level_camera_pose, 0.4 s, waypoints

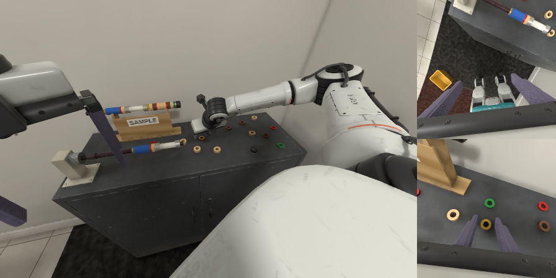R -34 429 530, -24 82 52, 91 0 42, 44. L -214 204 129, 0 100 0, 72 0 70, 128. Head -44 40. Camera 453, 0 65 76, 100 0 0
R491607383476582552591500542044 L447551282500600500572500570128 E500500

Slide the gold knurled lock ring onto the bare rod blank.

R491609383476582552591500542004
